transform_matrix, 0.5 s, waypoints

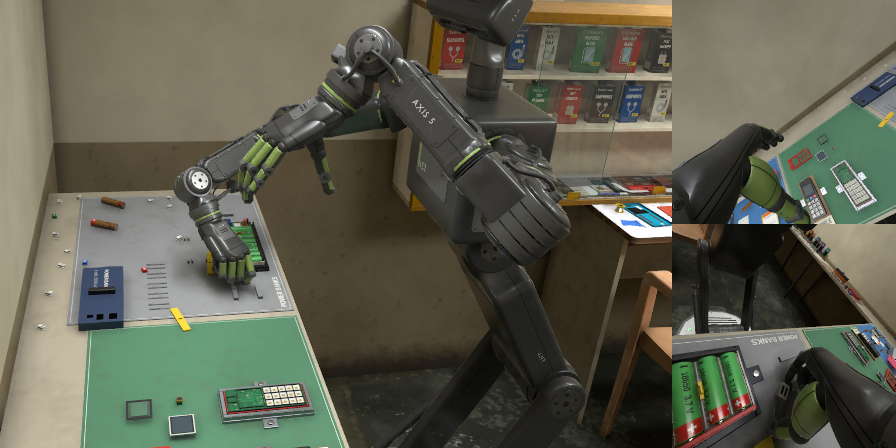R 463 -142 4, 0 0 -100, -62 78 0, 19, tips 16 23 107, 17 71 108, 7 43 74, -10 40 66, -21 39 60. L 446 311 412, 0 0 -100, -100 0 0, 96, tips 15 12 123, 21 -106 124, 4 -106 125, -13 -107 122, -28 -104 102. Base. Camera 654 1310 840, -25 -87 -43, -97 24 7
right matrix: -0.784 -0.621 0.002 0.463 -0.621 0.784 -0.003 -0.142 0.001 -0.003 -1.000 0.004; gripper: 0.019; thumb: 0.016 0.023 0.107; index: 0.017 0.071 0.108; middle: 0.007 0.043 0.074; ring: -0.010 0.040 0.066; little: -0.021 0.039 0.060
left matrix: 0.000 -1.000 -0.002 0.446 -1.000 0.000 -0.002 0.311 0.002 0.002 -1.000 0.412; gripper: 0.096; thumb: 0.015 0.012 0.123; index: 0.021 -0.106 0.124; middle: 0.004 -0.106 0.125; ring: -0.013 -0.107 0.122; little: -0.028 -0.104 0.102
base: 0.000 0.000 0.000

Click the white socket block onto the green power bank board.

right matrix: -0.784 -0.621 0.003 0.463 -0.621 0.784 -0.003 -0.142 0.000 -0.004 -1.000 0.003; gripper: 0.009; thumb: 0.017 0.028 0.107; index: 0.018 0.061 0.108; little: -0.021 0.039 0.059
